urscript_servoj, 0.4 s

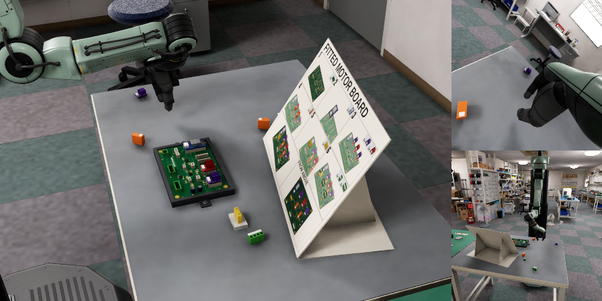R joints 10 4 93 38 -103 -98, 464 53 69, 4 1 -100, -8 100 0, 15, tips 19 33 148, 20 80 150, 8 52 89, -13 48 79. Torso joints 778. Base. Camera 160 -1238 819, 28 77 -57, 93 -36 -4
servoj([0.1707, 0.0758, 1.6311, 0.6553, -1.8021, -1.7133])
rq_move(223)
set_thumb([0.019, 0.033, 0.148])
set_index([0.020, 0.080, 0.150])
set_middle([0.008, 0.052, 0.089])
set_ring([-0.013, 0.048, 0.079])
set_torso([0.778])
set_base([0.000, 0.000, 0.0000])

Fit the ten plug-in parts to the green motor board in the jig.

servoj([-0.0743, 0.0770, 1.6109, 0.6584, -1.6985, -1.5782])
rq_move(224)
set_thumb([0.020, 0.033, 0.148])
set_middle([0.008, 0.052, 0.090])
